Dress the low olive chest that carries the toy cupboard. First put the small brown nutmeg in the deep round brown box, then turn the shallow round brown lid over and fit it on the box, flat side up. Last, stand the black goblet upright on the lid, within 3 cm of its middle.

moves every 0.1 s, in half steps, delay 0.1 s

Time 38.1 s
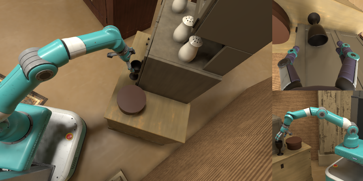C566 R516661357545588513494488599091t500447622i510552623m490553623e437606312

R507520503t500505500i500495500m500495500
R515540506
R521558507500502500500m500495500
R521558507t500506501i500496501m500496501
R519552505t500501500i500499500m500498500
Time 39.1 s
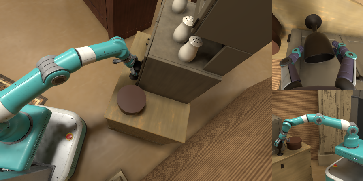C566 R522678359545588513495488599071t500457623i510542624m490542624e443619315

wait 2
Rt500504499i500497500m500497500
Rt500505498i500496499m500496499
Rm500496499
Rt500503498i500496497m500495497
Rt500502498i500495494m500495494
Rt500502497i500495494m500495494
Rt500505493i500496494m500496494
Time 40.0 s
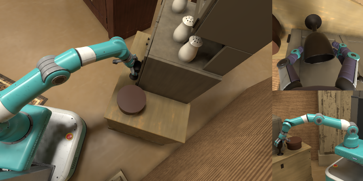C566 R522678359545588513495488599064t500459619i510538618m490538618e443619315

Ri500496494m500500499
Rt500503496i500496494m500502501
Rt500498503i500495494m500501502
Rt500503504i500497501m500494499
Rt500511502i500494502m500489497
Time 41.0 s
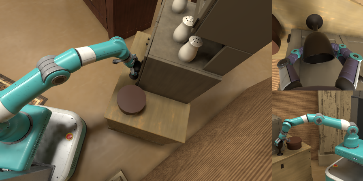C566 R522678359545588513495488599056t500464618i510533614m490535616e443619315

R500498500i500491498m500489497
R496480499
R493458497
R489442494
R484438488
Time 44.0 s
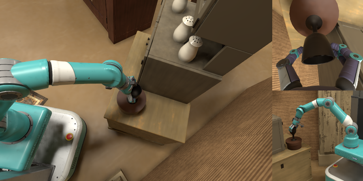C566 R517659315544589510494492600062t500461618i510536616m490538618e432589290

R494482499t500486504i500515506m500514504
R492476499i500513504
R486462498i500509501
R481448495t500497499
R473424492
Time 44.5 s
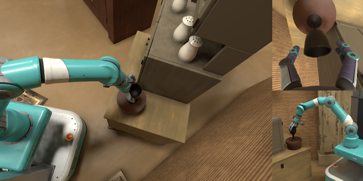C566 R514650314544589510494492600091t500447623i510552623m490552623e428585288

R466408491
R467416493
R475438496
R488468498
hold
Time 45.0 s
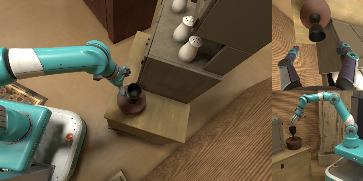C566 R507633312544589510494492600091t500447622i510552623m490552623e420580286

hold
R500500500
hold
hold
hold
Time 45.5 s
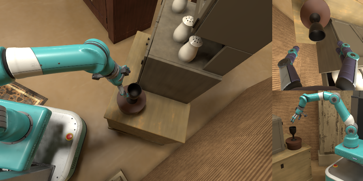C566 R507633312544589510494492600091t500447622i510552623m490552623e420580286

hold
hold
hold
hold
hold
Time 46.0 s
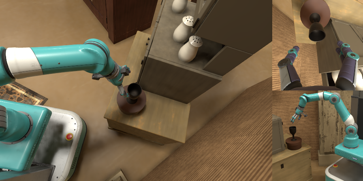C566 R507633312544589510494492600091t500447622i510552623m490552623e420580286

done
